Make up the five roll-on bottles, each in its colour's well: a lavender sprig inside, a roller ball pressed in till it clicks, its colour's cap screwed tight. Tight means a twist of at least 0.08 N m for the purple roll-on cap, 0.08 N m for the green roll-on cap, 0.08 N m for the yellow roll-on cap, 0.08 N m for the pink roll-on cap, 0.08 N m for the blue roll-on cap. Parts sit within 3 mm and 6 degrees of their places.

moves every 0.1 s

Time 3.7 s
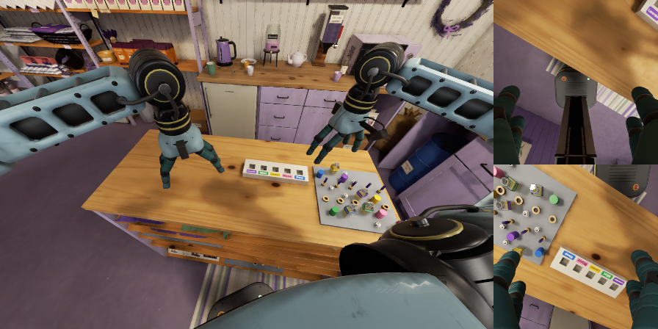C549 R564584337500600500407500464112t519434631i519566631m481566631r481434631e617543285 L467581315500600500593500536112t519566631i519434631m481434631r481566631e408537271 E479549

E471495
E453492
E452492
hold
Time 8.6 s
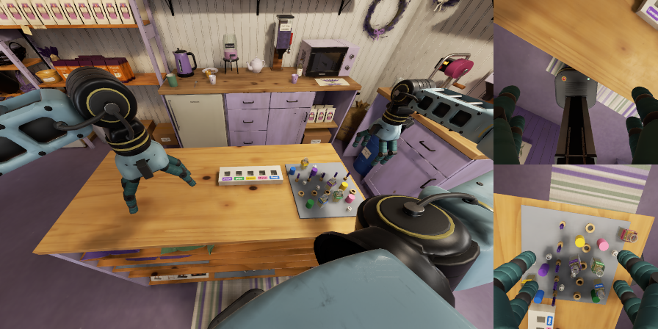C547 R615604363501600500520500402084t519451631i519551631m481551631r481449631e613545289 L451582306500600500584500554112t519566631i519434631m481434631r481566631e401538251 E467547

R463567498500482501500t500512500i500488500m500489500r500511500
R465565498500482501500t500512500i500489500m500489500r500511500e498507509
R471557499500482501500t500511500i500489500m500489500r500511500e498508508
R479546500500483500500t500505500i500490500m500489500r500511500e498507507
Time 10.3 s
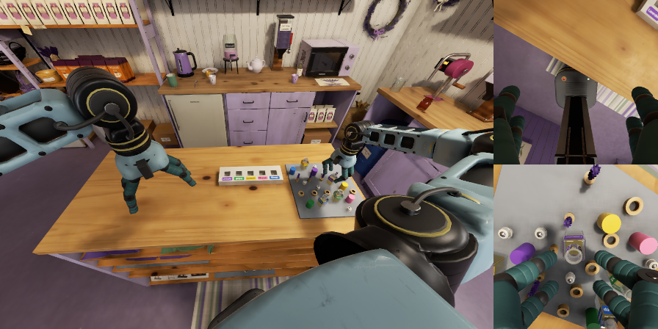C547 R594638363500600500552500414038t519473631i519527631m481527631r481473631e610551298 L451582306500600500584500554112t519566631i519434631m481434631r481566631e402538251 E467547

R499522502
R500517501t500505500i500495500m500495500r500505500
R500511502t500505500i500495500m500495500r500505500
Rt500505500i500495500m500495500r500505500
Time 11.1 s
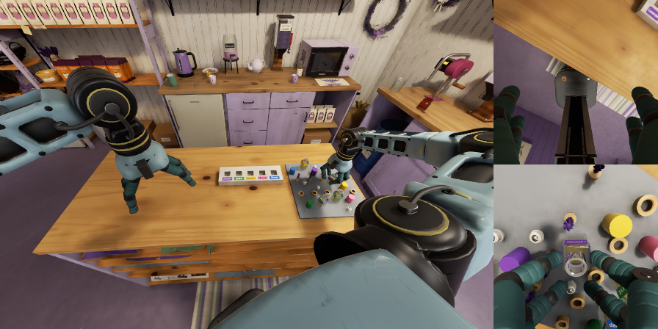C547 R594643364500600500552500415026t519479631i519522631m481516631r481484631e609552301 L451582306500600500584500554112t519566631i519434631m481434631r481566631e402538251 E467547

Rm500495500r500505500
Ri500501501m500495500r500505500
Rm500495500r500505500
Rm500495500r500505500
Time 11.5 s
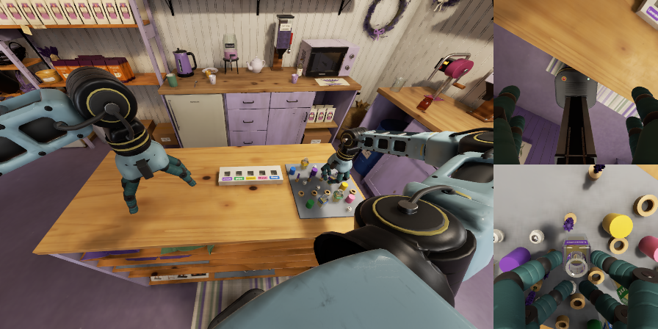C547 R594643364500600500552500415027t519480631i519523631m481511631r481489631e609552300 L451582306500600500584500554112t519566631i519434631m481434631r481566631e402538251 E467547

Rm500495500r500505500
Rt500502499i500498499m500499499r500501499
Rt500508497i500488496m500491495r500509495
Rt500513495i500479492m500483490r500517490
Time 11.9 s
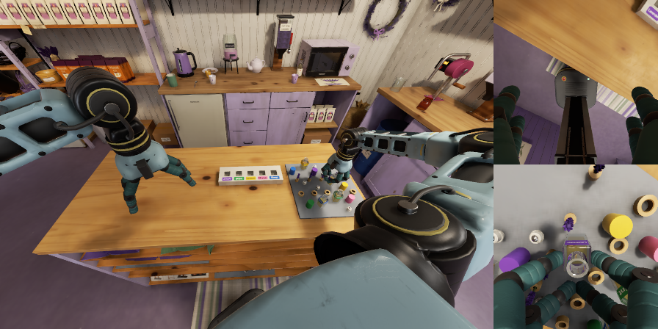C547 R594643363500600500552500415024t519481630i519521631m481506630r481494630e609552300 L451582306500600500584500554112t519566631i519434631m481434631r481566631e401538251 E467547

Rt500516494i500475490m500479488r500521488
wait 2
R501491501
R500478501
R498460502500501500500
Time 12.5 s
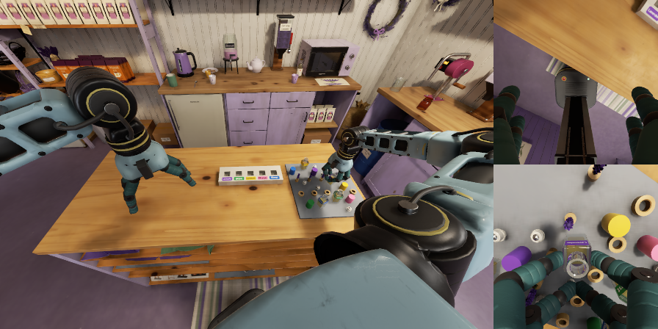C547 R594641363500600500552500415022t519482630i519521631m481505630r481495630e609551299 L451582306500600500584500554112t519566631i519434631m481434631r481566631e401538251 E467547

R492448503500502500500
R476448504500504500500e505493488
R458455506500506500500e501500498
R442468508499507500500
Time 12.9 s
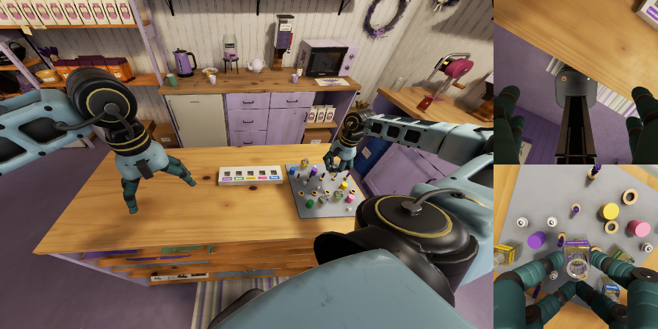C547 R588625364500600501549500413022t519482630i519521631m481505630r481495630e611549296 L451582306500600500584500554112t519566631i519434631m481434631r481566631e401538251 E467547

R433479510499508500500
R428488511499509500500
R426494510500509501500
R425498509500508501500
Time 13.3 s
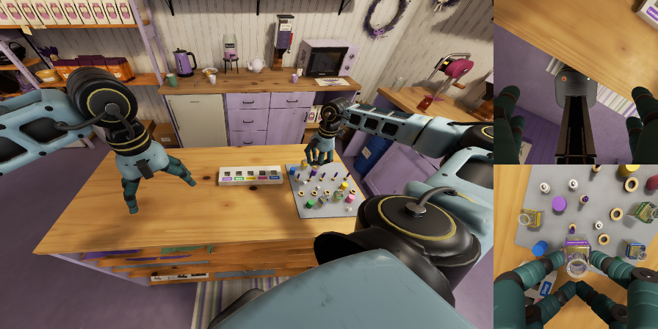C547 R567619367500600500541500409022t519482630i519521631m481505630r481495630e606552304 L451582306500600500584500554112t519566631i519434631m481434631r481566631e402538251 E467547

R425501509500508501500
R424503509500508501500
R424505510500508500500
R424507510500508500500
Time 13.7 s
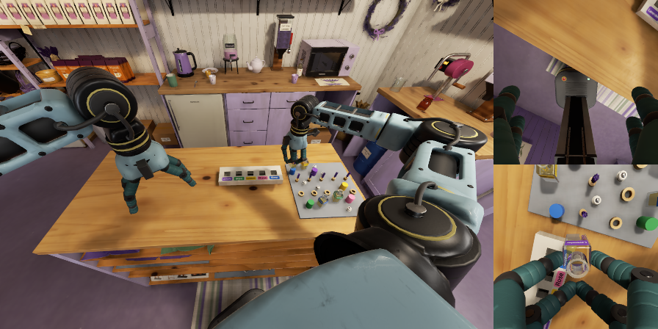C547 R546619369500600500534500406022t519482630i519521631m481505630r481495630e597558317 L451582306500600500584500554112t519566631i519434631m481434631r481566631e402538251 E467547

R425508510500509500500
R425509509500509501500e450513533
R425510509500509501500
R425511509501508501500
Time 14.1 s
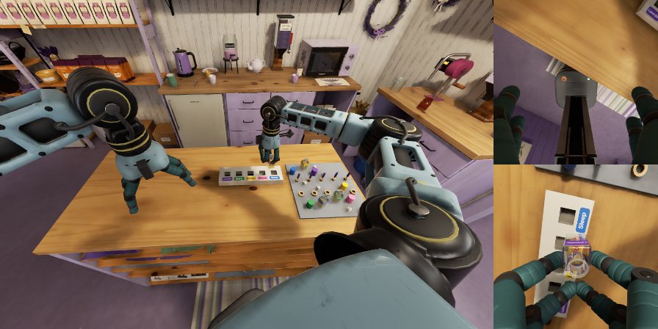C547 R520622372500600499524499403022t519482630i519521631m481505630r481495630e581563328 L451582306500600500584500554112t519566631i519434631m481434631r481566631e402538251 E467547

R425512509501508500500
R425513509501508500500
R426514509501508500500
R427516509500508501500
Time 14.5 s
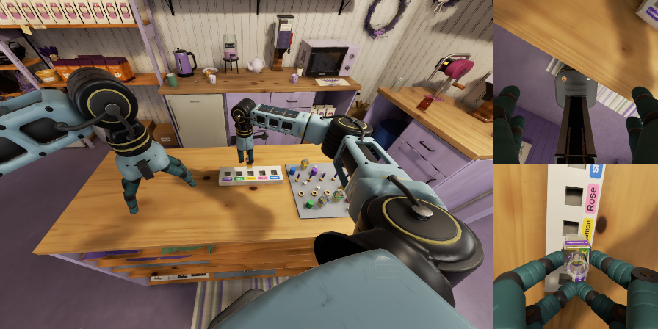C547 R496625374501600500515500401022t519482630i519521631m481505630r481495630e560567334 L451582306500600500584500554112t519566631i519434631m481434631r481566631e402538251 E467547

R431517509500508501500
R442518507500508501500
R456517506501508500500
R473513505
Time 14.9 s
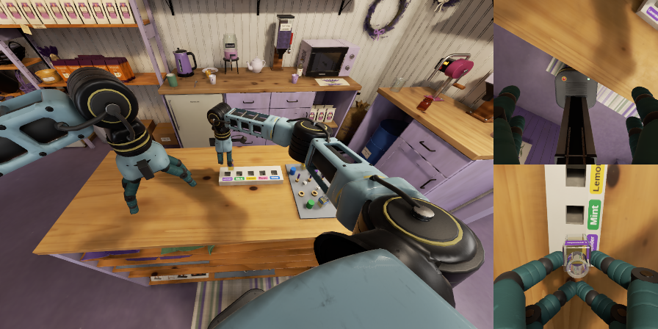C547 R477630376500600499506499400022t519482630i519521631m481505630r481495630e540569335 L451582306500600500584500554112t519566631i519434631m481434631r481566631e402538251 E467547

hold
R496504503
hold
hold
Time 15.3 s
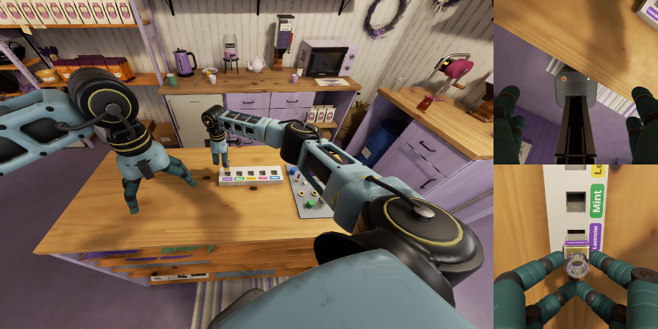C547 R473631376500600500503500400022t519482630i519521631m481505630r481495630e536570334 L451582306500600500584500554112t519566631i519434631m481434631r481566631e402538251 E467547

hold
R500511502500501501500
R500521502
R500529502
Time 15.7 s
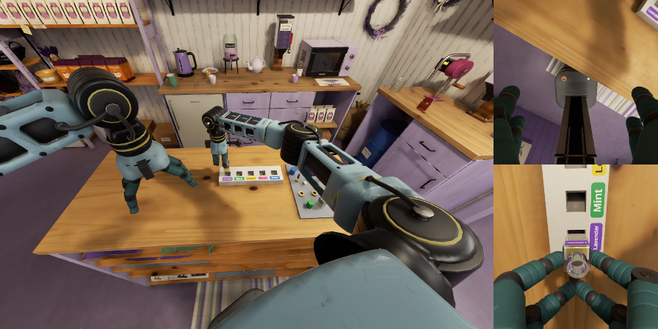C547 R473634377500600500503500400022t519482630i519521631m481505630r481495630e536571334 L451582306500600500584500554112t519566631i519434631m481434631r481566631e402538251 E467547

R500531502500501500500
R499527502
R500522502
R500514502
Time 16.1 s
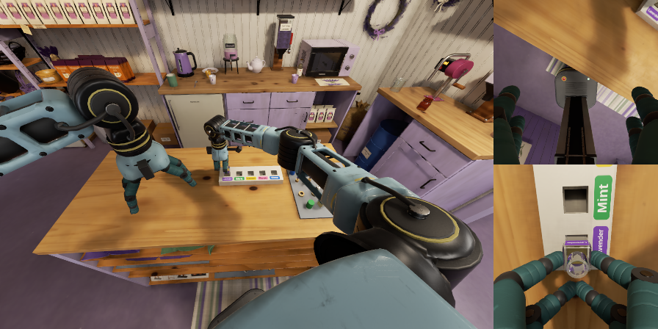C547 R473642377500600500502500400022t519482630i519521631m481505630r481495630e534574332 L451582306500600500584500554112t519566631i519434631m481434631r481566631e402538251 E467547

hold
R500504502
hold
hold
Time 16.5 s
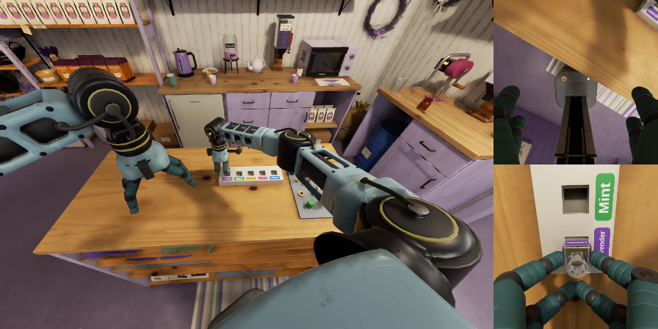C547 R473643377500600500502500400022t519482630i519521631m481505630r481495630e534575332 L451582306500600500584500554112t519566631i519434631m481434631r481566631e402538251 E467547

hold
hold
hold
R499502502
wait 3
Rt500511496i500482493m500485492r500515492
Rt500504499i500494498m500495498r500505498
Rt500499500i500501500m500501500r500499500
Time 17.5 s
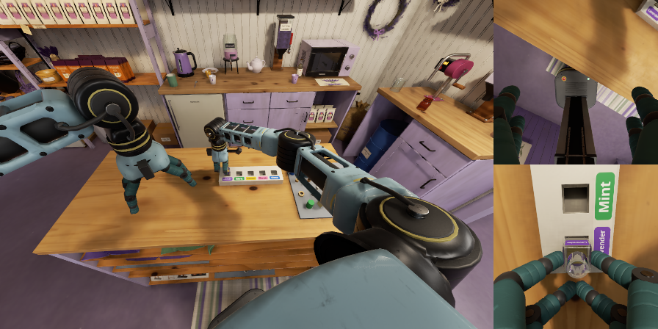C547 R473643377500600500502500400024t519482630i519522631m481506630r481494630e533575332 L451582306500600500584500554112t519566631i519434631m481434631r481566631e402538251 E467547

Rt500497500i500503500m500503500r500497500
Rt500495500i500505500m500505500r500495500
Rt500491500i500509500m500516500r500484500
Ri500505500m500516501r500484501
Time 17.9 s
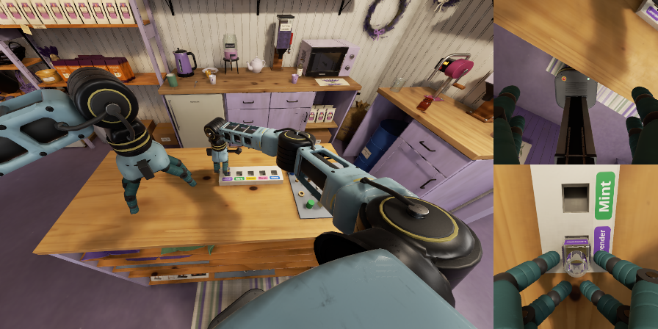C547 R473643377500600500502500400037t519474630i519528631m481516630r481484630e533575332 L451582306500600500584500554112t519566631i519434631m481434631r481566631e402538251 E467547

Rt500498501i500500501m500513501r500487501
Ri500497501
Ri500497500
Rt500501500
Rm500501500r500499500
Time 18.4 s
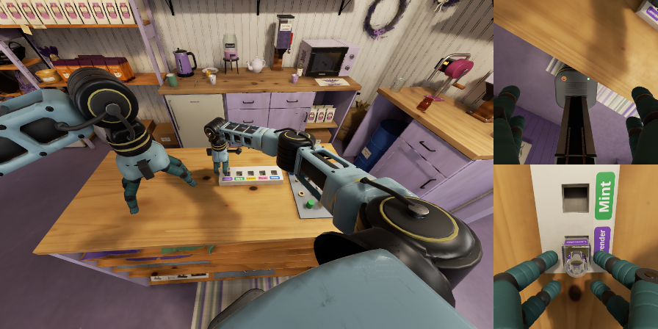C547 R473643377500600500502500400035t519474631i519526631m481525631r481475631e533575332 L451582306500600500584500554112t519566631i519434631m481434631r481566631e402538251 E467547

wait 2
R501491501
R505481500t500497500i500503500m500504500r500496500
R520472497
R538470492499501500500i500503500
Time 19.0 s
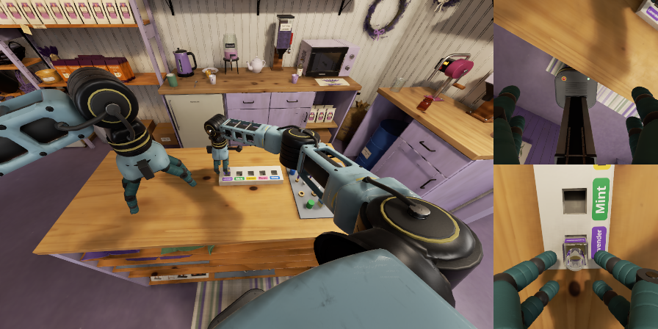C547 R475639376499600501502501400039t519472631i519527631m481528631r481472631e537573333 L451582306500600500584500554112t519566631i519434631m481434631r481566631e402538251 E467547

R555474487499502500500
R566479484
R572485483499502499500
R573488482499502499500
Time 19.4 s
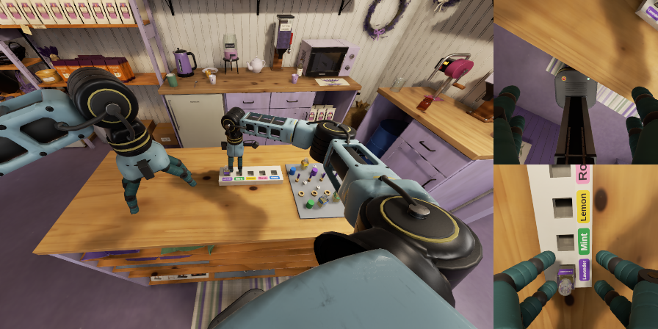C547 R492631371499600501500501400041t519471631i519529631m481529631r481471631e559570334 L451582306500600500584500554112t519566631i519434631m481434631r481566631e402538251 E467547

R574491481
R574493481499502499500
R575495481
R575496482498502500500
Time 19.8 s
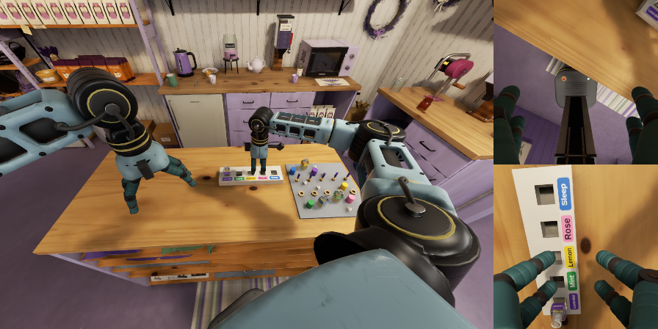C547 R515627365499600501498501400041t519471631i519529631m481529631r481471631e581566327 L451582306500600500584500554112t519566631i519434631m481434631r481566631e402538251 E467547

R575498482
R575498482498502499500
R575499481499502499500
R575500481499502499500
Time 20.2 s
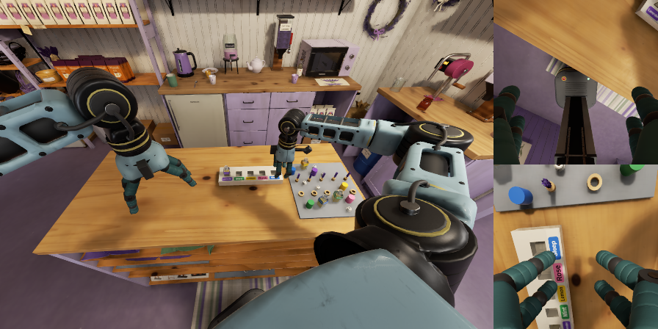C547 R538626359500600500496500400041t519471631i519529631m481529631r481471631e598558315 L451582306500600500584500554112t519566631i519434631m481434631r481566631e402538251 E467547

R575501482
R575502482499502499500e532473448
R575503482e528475445
R574504482499502500500
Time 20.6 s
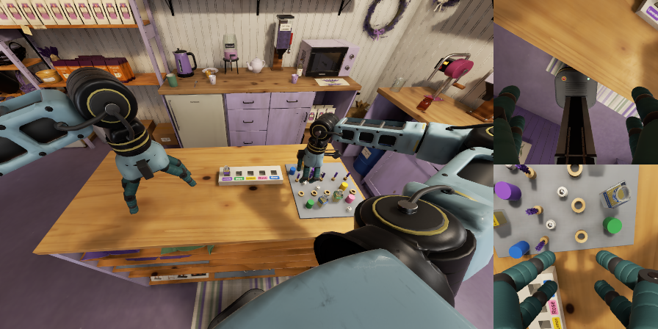C547 R562626353500600500494500400041t519471631i519529631m481529631r481471631e609550299 L451582306500600500584500554112t519566631i519434631m481434631r481566631e402538251 E467547

R574507481499502500500
R573508482
R572511483499502499500
R569514484499502499500e507488463
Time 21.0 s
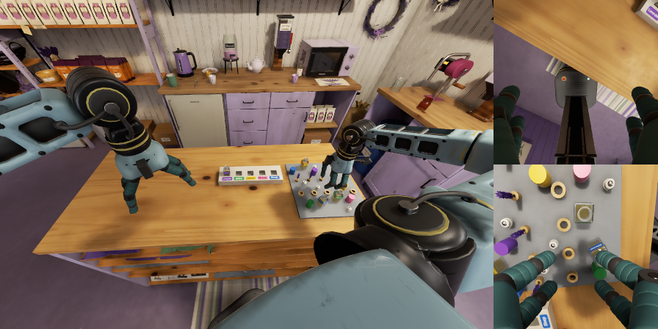C547 R584628347499600500492500400041t519471631i519529631m481529631r481471631e614543286 L451582306500600500584500554112t519566631i519434631m481434631r481566631e402538251 E467547

R557517487
R542519491500502499500
R525516495
hold
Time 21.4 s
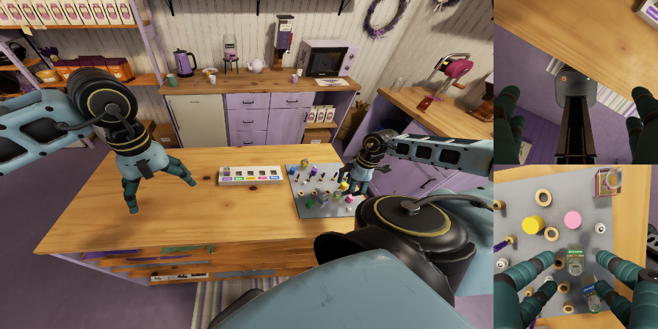C547 R599633343500600500490500400041t519471631i519529631m481529631r481471631e614542280 L451582306500600500584500554112t519566631i519434631m481434631r481566631e401538251 E467547

hold
hold
R501502501
hold
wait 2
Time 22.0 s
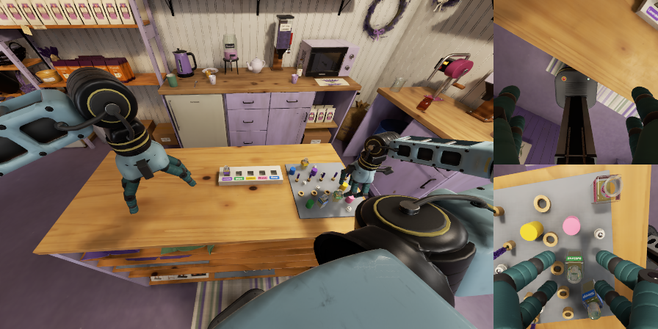C547 R600633343500600500490500400041t519471631i519529631m481529631r481471631e615542280 L451582306500600500584500554112t519566631i519434631m481434631r481566631e401538251 E467547

R501510503t500502500i500497500m500497500r500503500
R501518503500500501500t500508499i500489498m500488498r500512498
R501525503t500503499i500495499m500495499r500505499
R500527503t500508498i500488497m500488497r500512497
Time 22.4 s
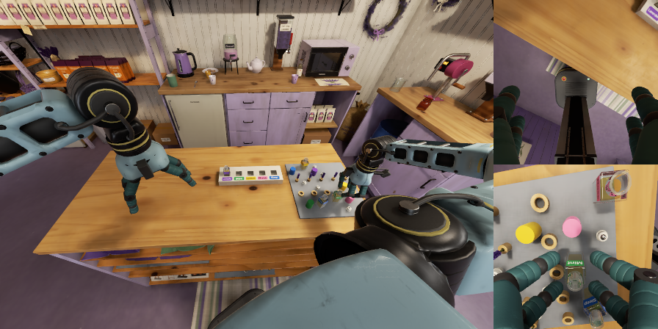C547 R601638343500600500490500401030t519476630i519522630m481522630r481478630e614543282 L451582306500600500584500554112t519566631i519434631m481434631r481566631e402538251 E467547

R500524502t500504501i500497501m500497501r500503501
R500519502t500503501
R501512501t500503501i500499502m500499502r500501502
Rt500505500i500497501m500503501r500497501
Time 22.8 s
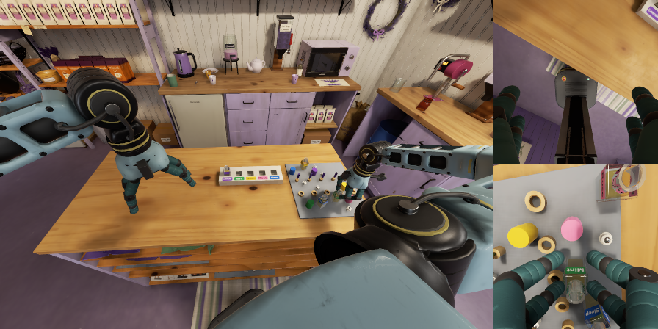C547 R601643344499600500490500401021t519482631i519518631m481520631r481479631e614545285 L451582307500600500584500554112t519566631i519434631m481434631r481566631e402538252 E467547

Rt500505500i500496500r500499500
Rt500505500i500495500
Rt500505500i500495500
Rt500505500i500495500
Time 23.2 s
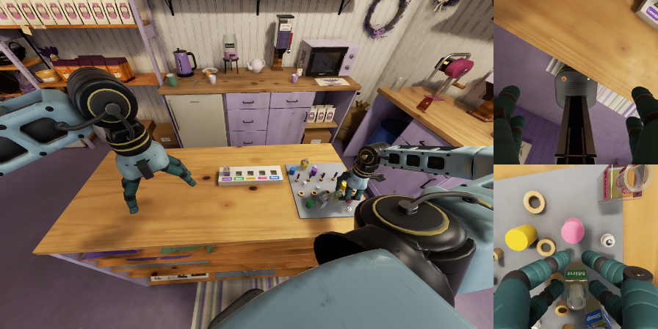C547 R601644343500600500490500400009t519488631i519513631m481522631r481479631e614545285 L451582306500600500584500554112t519566631i519434631m481434631r481566631e401538251 E467547

Rt500505500i500495500
Rt500505500i500495500
R501502502t500505500i500495500
Rt500504500i500495500
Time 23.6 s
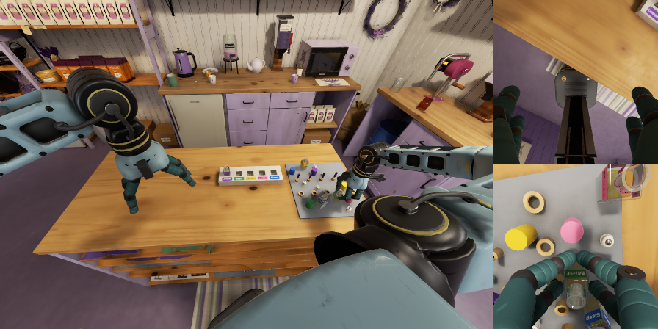C547 R601644343500600500490500400000t519494631i519508631m481522631r481479631e614545285 L451582306500600500584500554112t519566631i519434631m481434631r481566631e401538251 E467547

Rt500502499i500496498m500495499r500505499
Rt500507496i500488494m500486496r500514496
Rt500502499i500496498m500495499r500505499
Rt500501499
hold
Rt500502499i500497498
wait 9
R501492501
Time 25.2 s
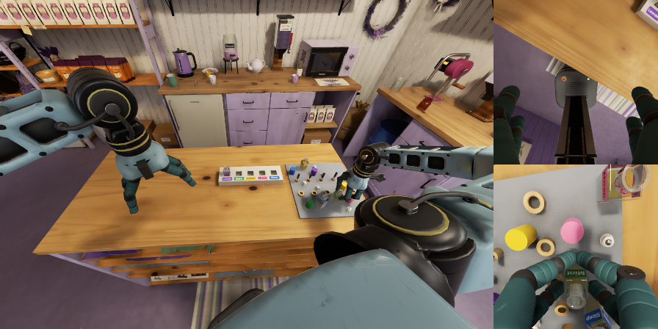C547 R601644343500600500490500400000t519494631i519507630m481521631r481480631e614545285 L451582306500600500584500554112t519566631i519434631m481434631r481566631e401538251 E467547

R499480502
R492465505e502490482
R481457508500499500500e502493483
R464458513500498500500
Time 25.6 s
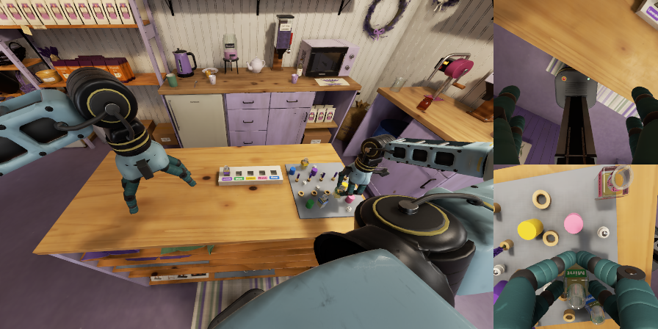C547 R598635344500600500490500400000t519494631i519507630m481521631r481480631e614543281 L451582306500600500584500554112t519566631i519434631m481434631r481566631e401538251 E467547

R451464517
R440474522499497500500
R435482524
R432489525499497501500
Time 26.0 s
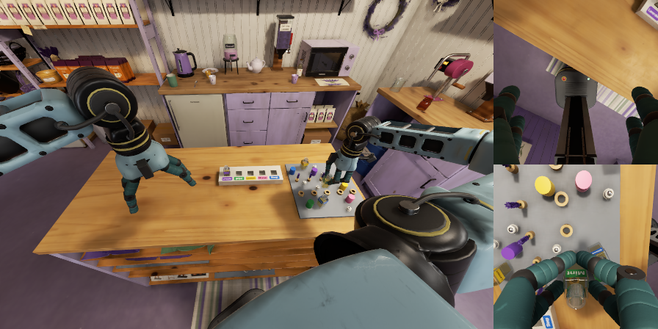C547 R582624350500600500493500400000t519494631i519507630m481521631r481480631e613544287 L451582306500600500584500554112t519566631i519434631m481434631r481566631e402538252 E467547

R431493524
R430496524500498501500
R430498523500498500500
R430501524501498500500
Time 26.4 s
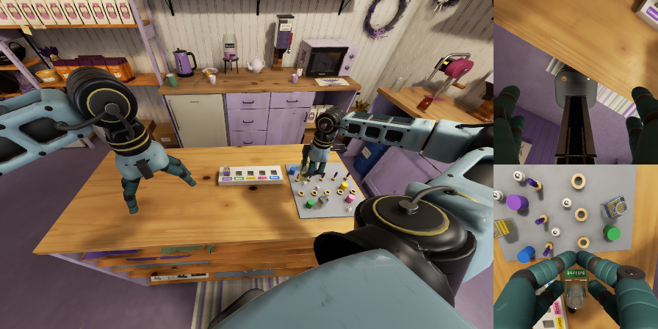C547 R560622357500600499495499400000t519494631i519507630m481521631r481480631e608550302 L451582306500600500584500554112t519566631i519434631m481434631r481566631e401538251 E467547

R430503524501497501500
R430505525
R429506524500497501500
R430508524e452521542
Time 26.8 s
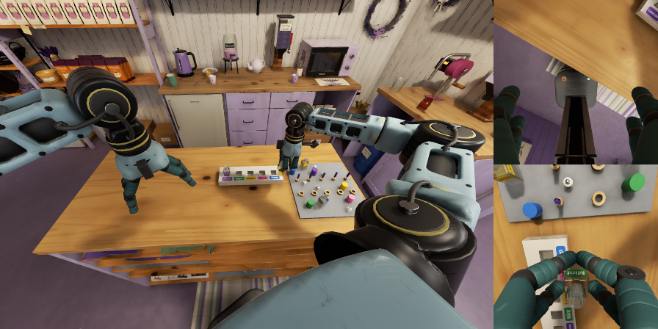C547 R538623364500600499498499400000t519494631i519507630m481521631r481480631e596559317 L451582306500600500584500554112t519566631i519434631m481434631r481566631e402538251 E467547

R430510524500497500500e447518539
R430512524e443517535
R431514524501497500500
R433518523
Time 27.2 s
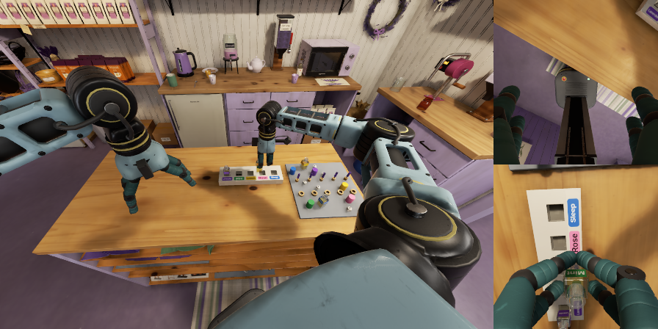C547 R517625371500600499501499400000t519494631i519507630m481521631r481480631e579565329 L451582306500600500584500554112t519566631i519434631m481434631r481566631e402538251 E467547

R438522522501498501500
R450524518501498501500
R464524513501497501500
R480519508
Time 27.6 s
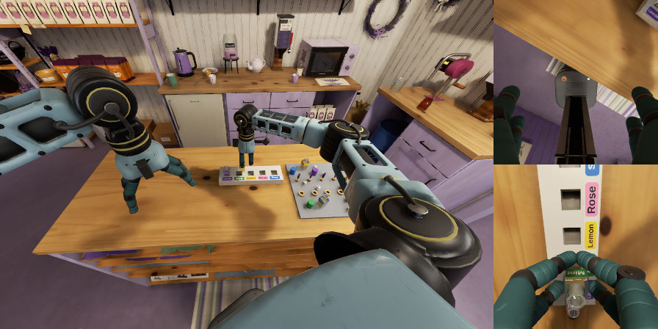C547 R499632376500600499503499400000t519494631i519507630m481521631r481480631e562570334 L451582306500600500584500554112t519566631i519434631m481434631r481566631e402538251 E467547

hold
hold
hold
hold
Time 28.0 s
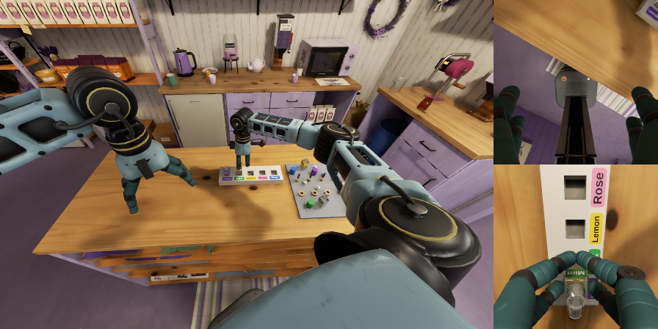C547 R497634377500600499504499400000t519494631i519507630m481521631r481480631e559571334 L451582306500600500584500554112t519566631i519434631m481434631r481566631e402538251 E467547

hold
hold
hold
hold
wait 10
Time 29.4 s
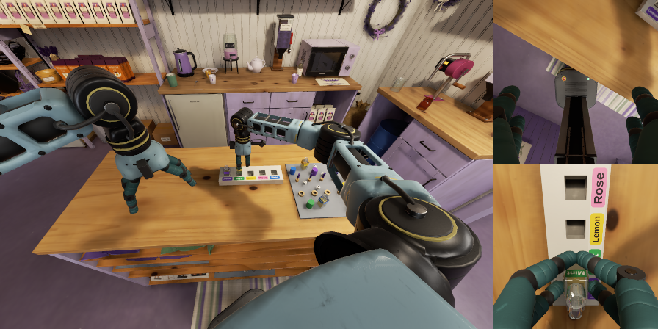C547 R497634377500600500504500400000t519494631i519507630m481521631r481480631e559571334 L451582306500600500584500554112t519566631i519434631m481434631r481566631e402538251 E467547

R499508502500501500500
R497515502500502499500
R497521502
R498523502
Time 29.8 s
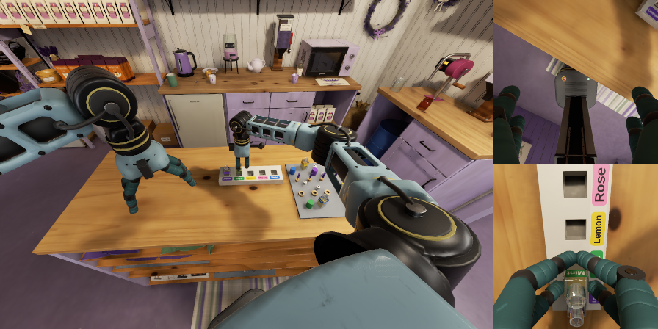C547 R496638377500600500503500400000t519494631i519507630m481521631r481480631e558572334 L451582306500600500584500554112t519566631i519434631m481434631r481566631e402538251 E467547

R500520502
R501516501
R501510502
hold
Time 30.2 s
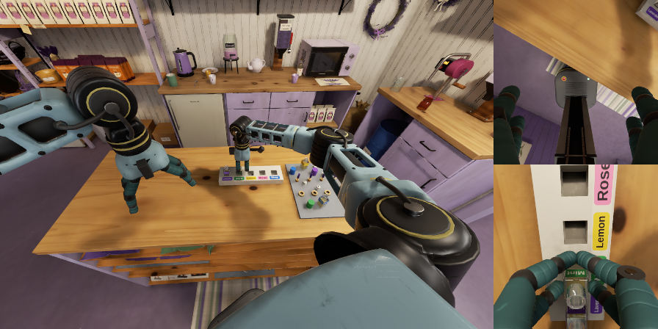C547 R496642377501600500503500400000t519494631i519507630m481521631r481480631e557574333 L451582306500600500584500554112t519566631i519434631m481434631r481566631e402538251 E467547

hold
hold
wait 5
Rt500499500i500499500m500497499r500503499
Rt500491500i500508500m500500499r500499499
